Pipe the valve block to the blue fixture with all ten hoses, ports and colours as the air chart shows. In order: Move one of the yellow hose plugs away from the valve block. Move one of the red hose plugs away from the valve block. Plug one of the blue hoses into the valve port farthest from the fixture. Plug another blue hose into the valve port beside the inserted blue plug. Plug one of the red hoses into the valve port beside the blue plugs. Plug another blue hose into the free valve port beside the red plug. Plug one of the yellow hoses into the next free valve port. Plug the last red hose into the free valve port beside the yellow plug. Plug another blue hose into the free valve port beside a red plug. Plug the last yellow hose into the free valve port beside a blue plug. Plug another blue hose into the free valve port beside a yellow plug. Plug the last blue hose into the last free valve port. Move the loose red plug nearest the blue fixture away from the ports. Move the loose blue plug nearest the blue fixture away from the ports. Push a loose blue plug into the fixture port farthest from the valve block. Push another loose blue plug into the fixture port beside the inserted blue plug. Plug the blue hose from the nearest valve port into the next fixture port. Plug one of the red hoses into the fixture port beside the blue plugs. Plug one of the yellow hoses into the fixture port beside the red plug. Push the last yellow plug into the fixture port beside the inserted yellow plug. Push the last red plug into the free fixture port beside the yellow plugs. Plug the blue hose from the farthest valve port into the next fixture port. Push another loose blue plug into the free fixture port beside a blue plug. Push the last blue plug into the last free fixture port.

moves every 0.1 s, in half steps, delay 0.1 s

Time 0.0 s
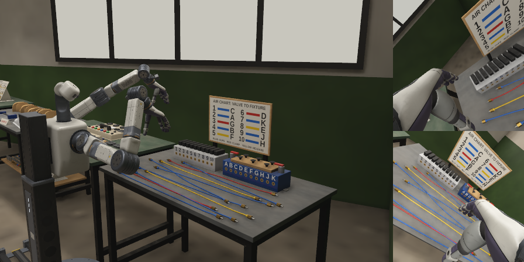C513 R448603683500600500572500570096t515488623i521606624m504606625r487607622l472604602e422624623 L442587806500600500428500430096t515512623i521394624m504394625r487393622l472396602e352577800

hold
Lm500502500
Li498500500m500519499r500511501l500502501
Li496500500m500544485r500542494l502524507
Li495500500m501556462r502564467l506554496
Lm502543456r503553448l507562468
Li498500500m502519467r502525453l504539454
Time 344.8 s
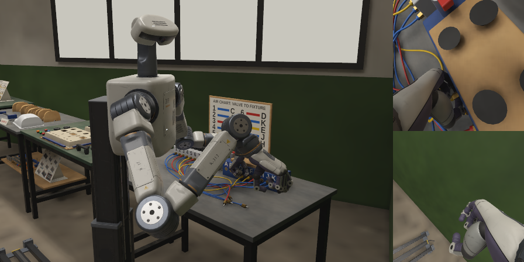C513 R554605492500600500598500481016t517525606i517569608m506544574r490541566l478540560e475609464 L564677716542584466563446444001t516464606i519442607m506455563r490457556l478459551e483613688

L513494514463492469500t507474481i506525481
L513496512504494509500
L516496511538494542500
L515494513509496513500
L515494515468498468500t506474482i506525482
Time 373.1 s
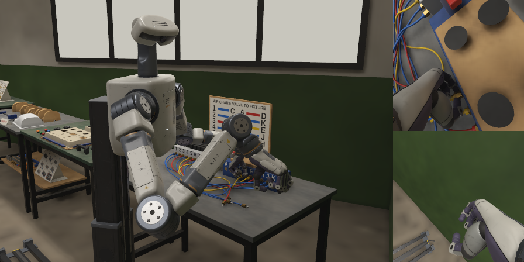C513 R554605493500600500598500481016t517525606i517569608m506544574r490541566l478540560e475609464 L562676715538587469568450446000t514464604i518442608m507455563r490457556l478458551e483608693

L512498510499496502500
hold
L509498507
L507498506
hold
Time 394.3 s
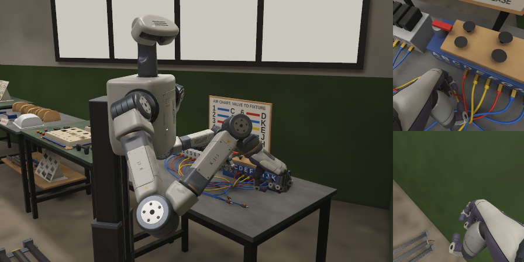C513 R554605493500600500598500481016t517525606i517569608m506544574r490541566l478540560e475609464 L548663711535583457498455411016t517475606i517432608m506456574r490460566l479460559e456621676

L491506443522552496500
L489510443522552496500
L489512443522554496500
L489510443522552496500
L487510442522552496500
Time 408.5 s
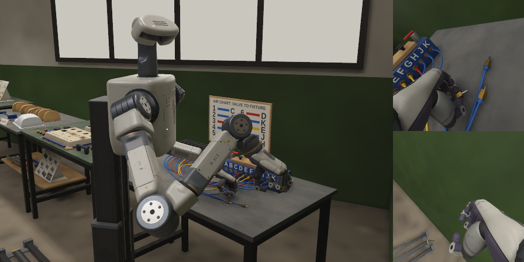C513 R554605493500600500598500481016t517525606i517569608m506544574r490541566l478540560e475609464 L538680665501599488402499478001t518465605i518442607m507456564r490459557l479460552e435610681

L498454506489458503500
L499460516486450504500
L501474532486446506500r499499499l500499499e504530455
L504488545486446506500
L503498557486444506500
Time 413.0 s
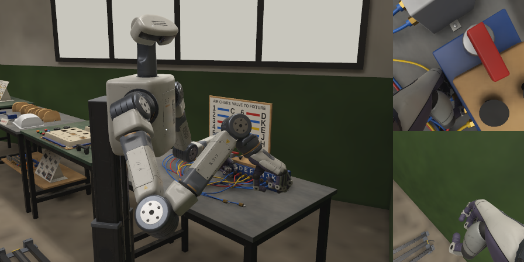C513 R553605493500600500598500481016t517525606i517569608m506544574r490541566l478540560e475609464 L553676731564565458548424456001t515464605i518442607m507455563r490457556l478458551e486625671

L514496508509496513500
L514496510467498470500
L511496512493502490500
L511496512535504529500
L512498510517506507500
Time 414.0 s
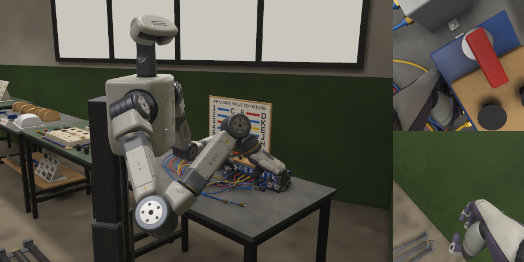C513 R553605492500600500598500481016t517525606i517569608m506544574r490541566l478540560e475609464 L554676731566561457545421458000t513464605i518442607m507455563r490457556l478458551e487624672

hold
L512498510505502504500
L514496508527498530500
L515494506540492549500
L514496508504496509500
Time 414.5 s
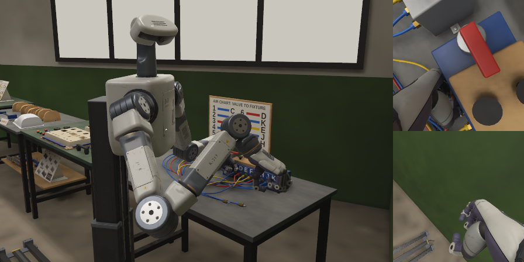C513 R553605492500600500598500481016t517525606i517569608m506544574r490541566l478540560e475609464 L554676731557575466557434450000t514464604i518442607m507455563r490457556l478458551e487624672

L510498509466502465500
L505498512495508488500
L506498510539510525500
L506500508520508504500
L508504509475506464500
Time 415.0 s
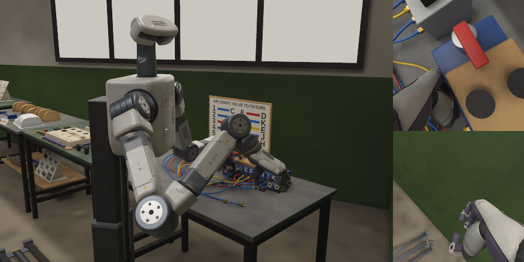C513 R553605492500600500598500480016t517525606i517569608m506544574r490541566l478540560e475609464 L554676732553579469557440444000t515464604i518441608m507455563r490457556l478458551e487624672

L507504510467504464500
L507502510485502481500
hold
hold
L503502503502502499500
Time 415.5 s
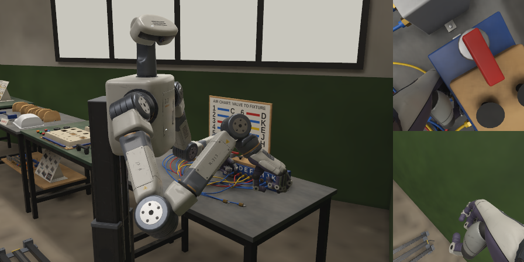C513 R553605492500600500598500481016t517525606i517569608m506544574r490541566l478540560e475609464 L555676731566561456543421455000t515464605i518442607m507455563r490457556l478458551e486624673

L498502499
L495502496501504496500
L493502494
L493502494
L493502494500502500500t503477485i506524481
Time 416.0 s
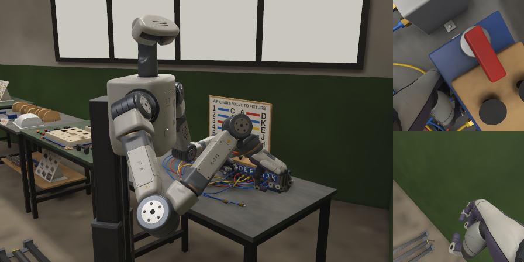C513 R554605493500600500598500481016t517525606i517569608m506544574r490541566l478540560e475609464 L554676731567560456540421453001t517464605i518442608m507455563r490457556l478458551e484625671

hold
hold
L500502500501498504500
L505502505506498510500
L506500508512498516500
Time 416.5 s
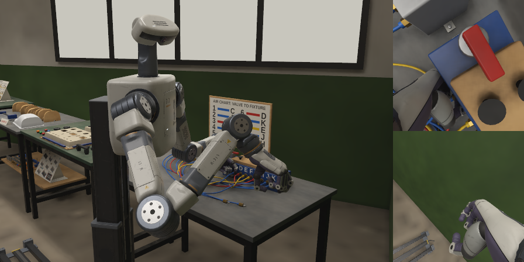C513 R554605493500600500598500481016t517525606i517569608m506544574r490541566l478540560e475609464 L554676731565562457542423452001t516464605i518442607m507455563r490457556l478458551e485625671

L506500508518498518500
L503500503517500513500
L498500499511502505500t503482490i504520486
Lt501494497i502508496
L498500499502502501500t500501500i500499500
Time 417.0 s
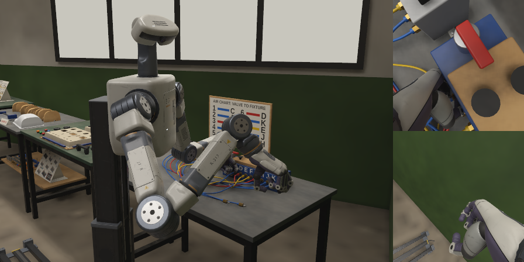C513 R554605493500600500598500481016t517525606i517569608m506544574r490541566l478540560e475609464 L554676732558573465550433444001t515464605i519442608m507455563r490457556l478458551e484625670

Lt499503501i499497500
L500502500t499505500i499496499
Lt499510500i498491499m500501505r500502504l501502502
Lt501511500m500502507r500501504l500501503
Lt502506501i499495500m500501509r500502507l501502506
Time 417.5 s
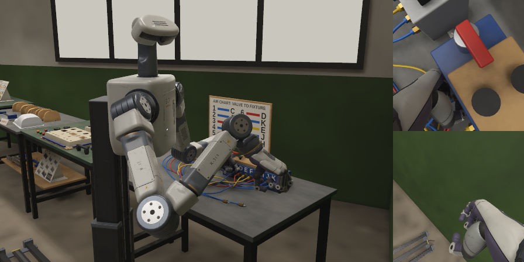C513 R554605493500600500598500481016t517525606i517569608m506544574r490541566l478540560e475609464 L554676732558574465549434443013t515473606i517434607m507456565r490458558l478459552e484625670

Lt502500500
L500498500t501498500m500499504r500500504l500501502
L496496501r500500502l500500502
L482484503500502500500m500500502r500500502
L468470501502504501500
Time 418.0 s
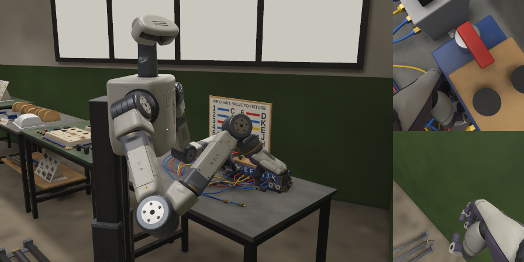C513 R554605493500600500598500481016t517525606i517569608m506544574r490541566l478540560e475609464 L553676732558574465549434443017t517475606i517431607m507456573r490459564l478461557e484625670

L468462489508514500500r500500502l501500502
L472462473516528502500
L476464460522538504500
L481466451524544505500e435506488
L485470435526546505500e432504483
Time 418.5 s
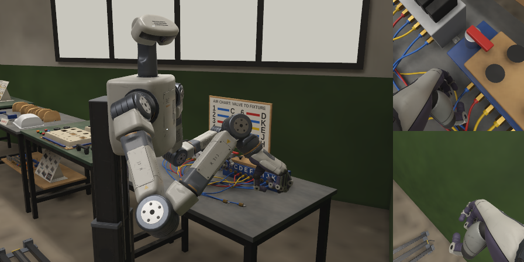C513 R554605493500600500598500481016t517525606i517569608m506544574r490541566l478540560e475609464 L545666726548580463536444426016t517475606i517431607m507457574r490459566l479461560e473628668

L491480423526546503500e434506475
L500494404526546503500
L507506388526546505500
L512512379524544505500
L511514380524544503500e451494484
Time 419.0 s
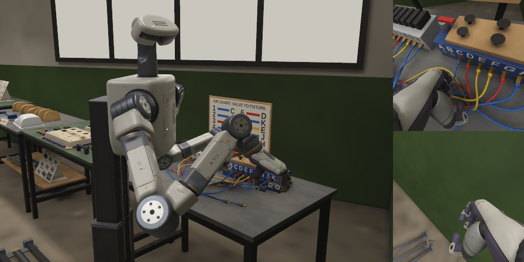C513 R554605493500600500598500481016t517525606i517569608m506544574r490541566l478540560e475609464 L544664701529590468502466406016t517475606i517431607m507457574r490459567l479461560e457629660

L512514379524544503500e451484505
L510514378524544505500e466488503
L509514380524544505500e482498489
L509514380524544505500e490504483
L511512389522540502500e499504483
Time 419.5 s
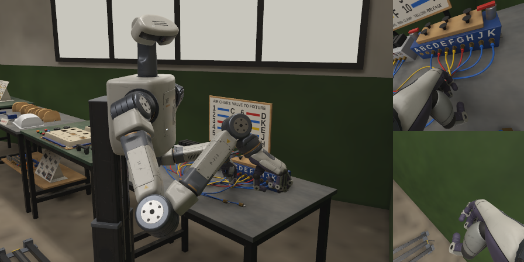C513 R554605493500600500598500481016t517525606i517569608m506544574r490541566l478540560e475609464 L546668669514597481464488408016t517475606i517431607m507457574r490459567l479461560e447628657

L509510401520536502500e505504489
L506510421516530502500e511502505
L504508441512522503500e512502508
L502506470506512502500e508500502
L501502490e502500501
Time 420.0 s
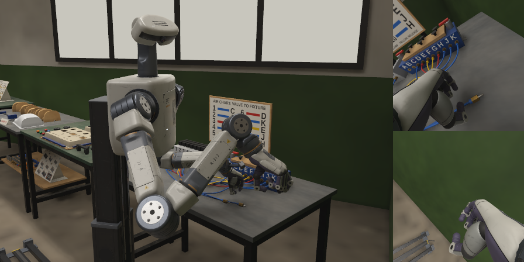C513 R554605493500600500598500481016t517525606i517569608m506544574r490541566l478540560e475609464 L547670648508599494440500420016t517475606i517431607m507457574r490459567l479461560e448629656

hold
hold
L508528494
L518554487500498500500
L518560487e517508484
L513550491e515502504
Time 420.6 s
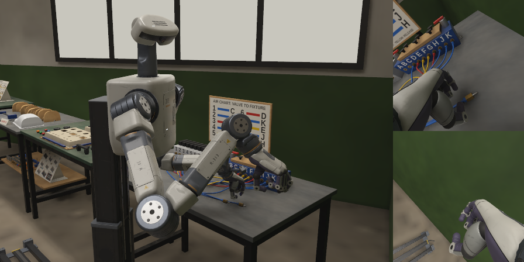C513 R554605493500600500598500481016t517525606i517569608m506544574r490541566l478540560e475609464 L549676646508599494440500420016t517475606i517431607m507457574r490459567l479461560e450630653

L505542497e510500509
L500532500t501496500i501505500e505502504
L498520499
hold
Lt500497501i500504501
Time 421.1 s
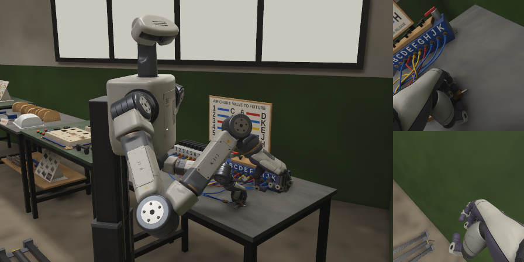C513 R554605493500600500598500481016t517525606i517569608m506544574r490541566l478540560e475609464 L551686645509599494440501420013t517473605i518435607m507457574r490459567l479461560e452631654

Li500504501
Lt500498501i500504501
Lt500497500i500505500
Lt500496500i500505500
Li500501500
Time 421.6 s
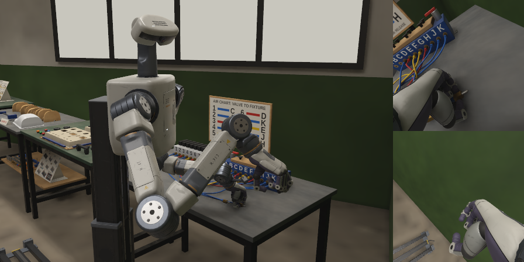C513 R554605493500600500598500481016t517525606i517569608m506544574r490541566l478540560e475609464 L551685645509599494440501420007t517470606i518440608m507457574r490459567l479461560e452631654

Lt502491496i502509495m500500498r500500498l500500499
Lt503481490i504518488m500500497r500500497l500500497
Lt504474484i506524482m500500497
Li505522485m500500497r500500497
Lt503474485i505522485m500500497r500500497l501499498
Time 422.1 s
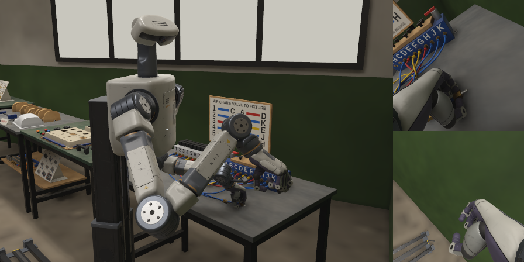C513 R554605493500600500598500481016t517525606i517569608m506544574r490541566l478540560e475609464 L551686645509599494440500420002t518467604i519443605m507457572r490459564l479461557e452631654

Lm500500497l501499498
Lm500500497r500500497l501499498
Lt504475484i505523484m500500497l500500498
L499502502
L499490502m500500497r500499497l500500498
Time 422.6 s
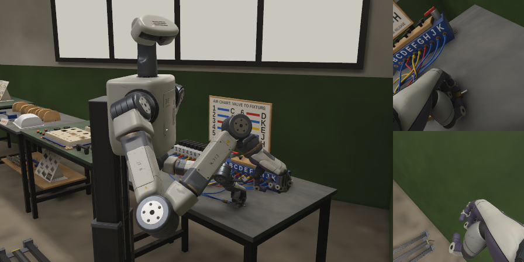C513 R554605493500600500598500481016t517525606i517569608m506544574r490541566l478540560e475609464 L551686644509599494440500420001t517465605i519443606m507456567r490459560l479460554e452631654

L499474502498496501500
L499456502494488500500
L499444504490478499500t504475482m500499498r500499498l500499498e511502499
L495440517488466499500e516500511
L493446540484456499500e512502503
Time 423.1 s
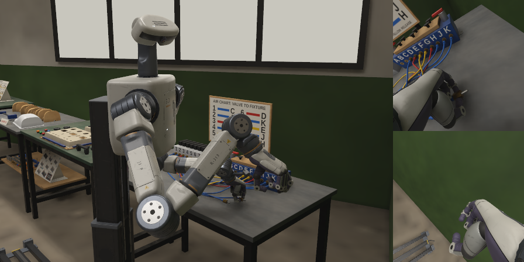C513 R554605493500600500598500481016t517525606i517569608m506544574r490541566l478540560e475609464 L551677645509599490447497415001t517466606i519443606m507456564r490458557l479459552e453631653

L486468577479450500500e499500498
L478490608479448500500e489496501
L474502621481450501500e490496506
L473504625479450500500e498498508
L473504625479448500500e507500510
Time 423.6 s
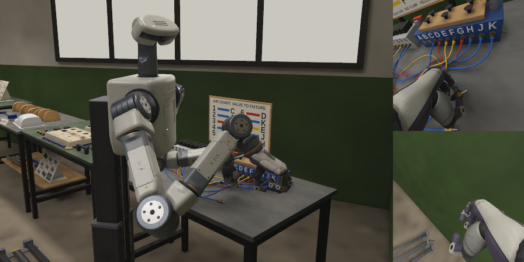C513 R554605493500600500598500481016t517525606i517569608m506544574r490541566l478540560e475609464 L547670666517596479489481403001t517465606i519443606m507455563r490458556l478459551e452630654

L473502623481448501500e517500513
L474502621482450499500e526500518
L475502624482448499500e535498524
L474504621481448501500e541496530
L474504620481450501500e547492538
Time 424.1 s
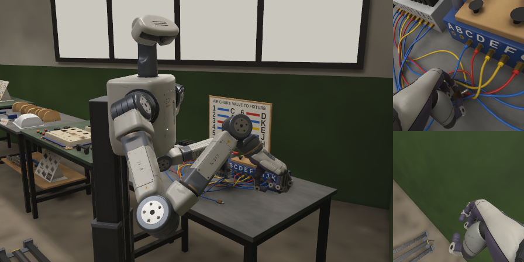C513 R554605493500600500598500481016t517525606i517569608m506544574r490541566l478540560e475609464 L540671699530591471533462414001t518465606i519443606m507455563r490458556l478459551e458630659

L478506614482454499500e548488543
L485508606484458499500e550484545
L504518580491472502500
L524526555498488501500
L533524538t504475481i505523485r499499499
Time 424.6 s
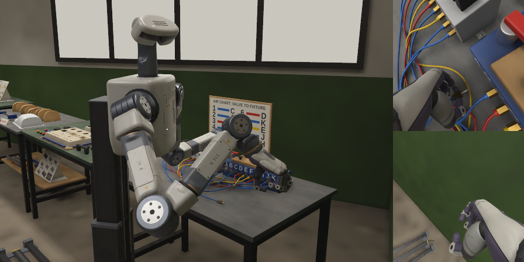C513 R554605493500600500598500481016t517525606i517569608m506544574r490541566l478540560e475609464 L536673727541586471562450440001t517465606i519443606m507455563r490458556l478459551e471627669

L531514530
L520506518
L507500506
hold
hold
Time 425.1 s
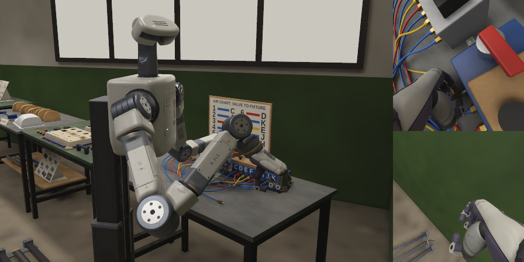C513 R554605493500600500598500481016t517525606i517569608m506544574r490541566l478540560e475609464 L542677734541586471563450441001t518465606i519443607m507455563r490457556l478459551e478624674

L502500501499502502500
L506500502499504502500
L507500504
L505500504500502500500
L505500505
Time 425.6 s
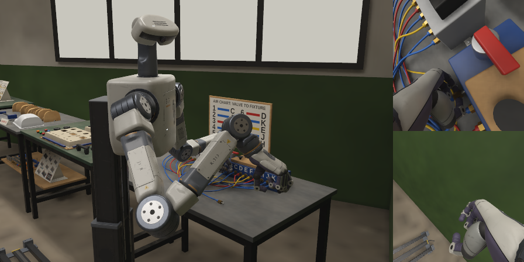C513 R554605493500600500598500481016t517525606i517569608m506544574r490541566l478540560e475609464 L543677734540587470562450439001t518465606i519443607m507455563r490457556l478459551e479624675

L507500506
L510498507498498501500
L510498507
L509498507500498500500
hold
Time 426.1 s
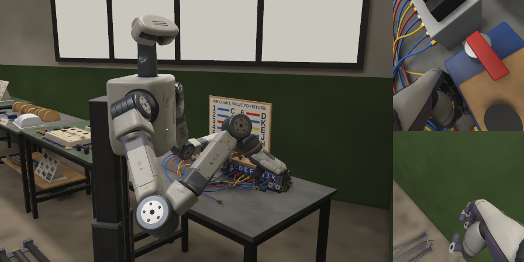C513 R554605493500600500598500481016t517525606i517569608m506544574r490541566l478540560e475609464 L545677735540587469563450441001t518465606i518442607m507455563r490457556l478459551e482622676

hold
L505500504500500500500
hold
hold
L508498509486498484500
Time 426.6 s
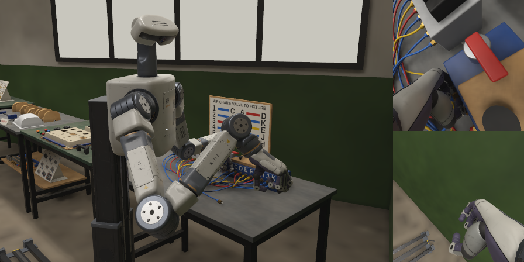C513 R554605493500600500598500481016t517525606i517569608m506544574r490541566l478540560e475609464 L545677736540587470563450441001t517465606i518442607m507455563r490457556l478459551e482622676

L511498512469494468500
L515496515459492461500
L511498512461492470500
L513496512501494511500
L514496510537494544500
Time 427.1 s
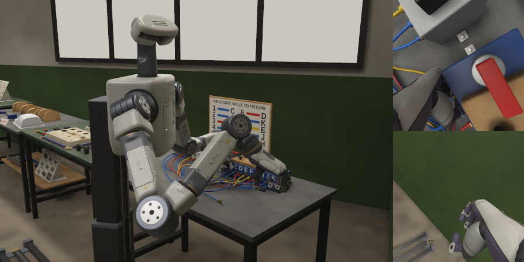C513 R554605492500600500598500481016t517525606i517569608m506544574r490541566l478540560e475609464 L547676736559565453552424460001t516464606i518442608m507455563r490457556l478459551e485620680

L514494510509496513500
L511496512468498468500i506525482
L509496513493502490500
L511496513535504529500t507478484i506525480
L511498512515504506500
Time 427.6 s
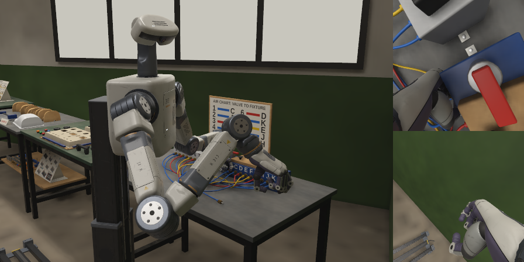C513 R554605492500600500598500481016t517525606i517569608m506544574r490541566l478540560e475609464 L548676737555571456559430460000t514463604i518441609m507455563r490457556l478459551e487619680

L511500512473504463500t508479486i507526478
L509500513470504460500
Lt508480488
L507500510497502495500
hold
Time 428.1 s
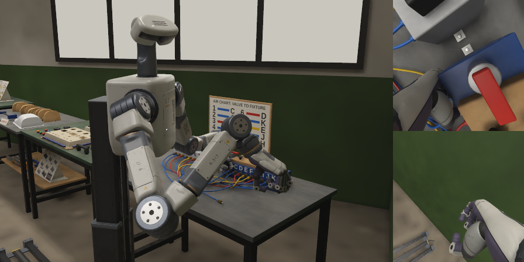C513 R553605492500600500598500481016t517525606i517569608m506544574r490541566l478540560e475609464 L548676737561563452550422462000t515462602i518441610m507455563r490457556l478459551e487618681

L507500510500500500500
hold
hold
L501500504503504497500
L496500501505506495500t507480489i507526477
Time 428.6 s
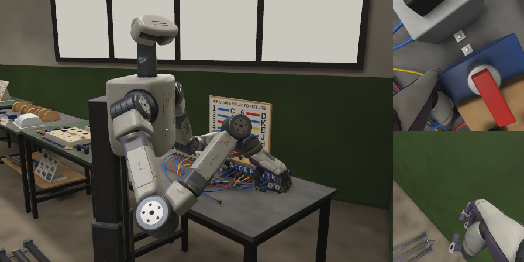C513 R554605492500600500598500481016t517525606i517569608m506544574r490541566l478540560e475609464 L549676737561562452550422463000t515462602i518441610m507455563r490457556l478459551e487618681

L492502498505506497500
L491502495503504497500
hold
hold
L493502496
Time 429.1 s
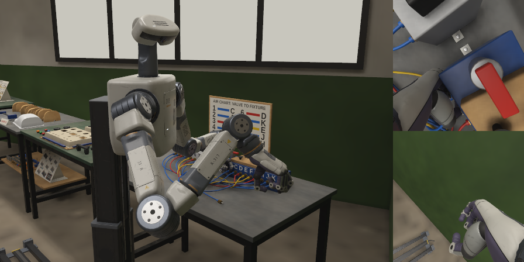C513 R554605493500600500598500481016t517525606i517569608m506544574r490541566l478540560e475609464 L548676737562562452546422458000t518463603i518442609m507455563r490457556l478459551e484620679

hold
hold
L499502502500500506500t504479490i507525477
L504502507503498511500
L506500508512496516500
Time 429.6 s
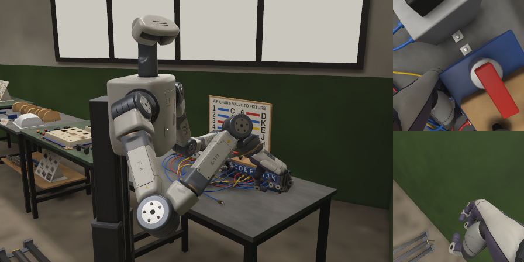C513 R554605493500600500598500481016t517525606i517569608m506544574r490541566l478540560e475609464 L548676737561563451547422458000t518464603i518442609m507455563r490457556l478459551e485620680

L508500509517496519500
L503500505517500513500
L498498501511504505500t505483492i505520485
L498498499506506502500t502494498i502508496e485502500
Lt500501500i500499500
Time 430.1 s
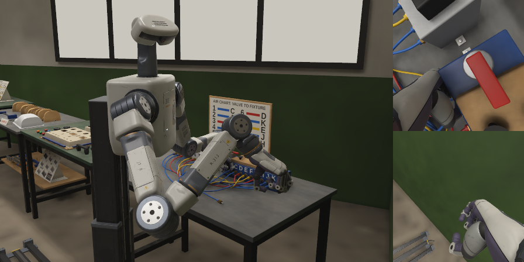C513 R554605493500600500598500481016t517525606i517569608m506544574r490541566l478540560e475609464 L548676738553575460555433450001t517465604i518442608m507455563r490457556l478459551e485621678

Lt499503501i499497500
L500500500500500500500t499505501i499496499
Lt499511500i498490498m500501505r500502504l500500503
Lt500509501i499490499m500502507r500501503l500501503
Lt500504501i499494500m500502508r500502507l501502506
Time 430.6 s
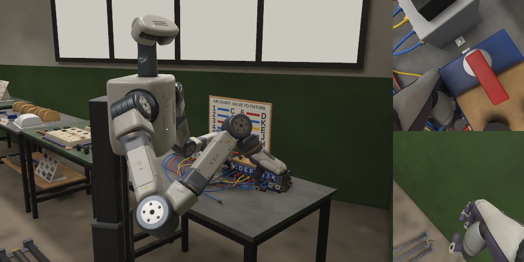C513 R554605493500600500598500481016t517525606i517569608m506544574r490541566l478540560e475609464 L548676738553575460555434449010t516471605i518436608m507456564r490458556l478459551e483621679

Lt501500501i500499500m500500506r500501504l500501503
L499500502i500502500m499499504l501502503
L495496503m499499503r500500502l501501503
L482482503500502500500
L470468502502506499500m500500501r500500502
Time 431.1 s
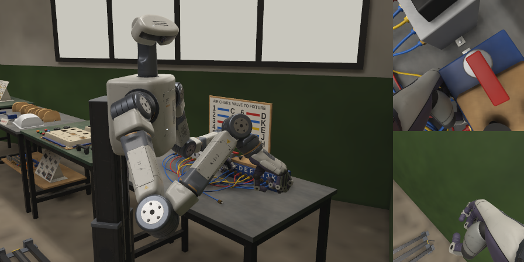C513 R554605493500600500598500481016t517525606i517569608m506544574r490541566l478540560e475609464 L547676738553575460555434449016t517475606i517431607m506457573r490460563l478461557e483620679

L469464493509518498500r500500502
L473466478515530498500r500500502l500500501
L477468464519542497500
L481468457521548498500
L483474449521550498500
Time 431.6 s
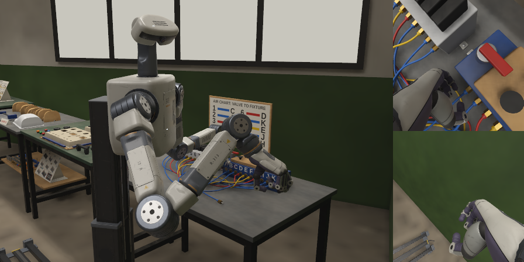C513 R554605493500600500598500481016t517525606i517569608m506544574r490541566l478540560e475609464 L540667734545579458541440432016t517475606i517431608m506457574r490460566l479461559e472623676

L483478443522550496500
L483488429524550496500
L483500414524550496500e422504461
L483508406522550496500
L482510401522550496500
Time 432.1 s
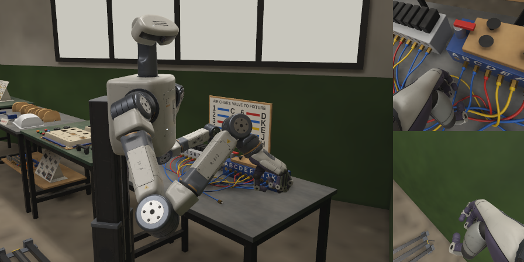C513 R554605493500600500598500481016t517525606i517569608m506544574r490541566l478540560e475609464 L535663716527587460502457410016t517475606i517432608m506457574r490460566l478461560e453625668

L483512398524550496500e422488461
L484512396524552496500e415468486
L485512398522550496500e421460499
L483512398522550496500e429454509
L482514395522550496500e441460504
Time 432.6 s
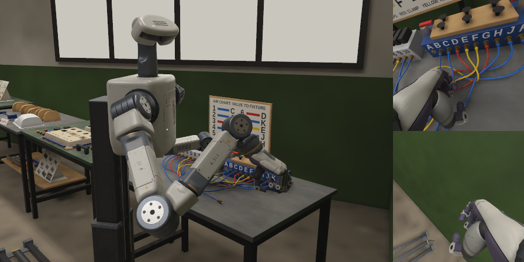C513 R554605493500600500598500481016t517525606i517569608m506544574r490541566l478540560e475609464 L530666690513595471458478412016t517475606i517432608m506457574r490460566l478461560e432620661

L483512398522550496500e453464505
L484512404521546498500e464468509
L484510417519542497500e474474509
L488508434513534498500e481484501
L491508450509524498500e489492495
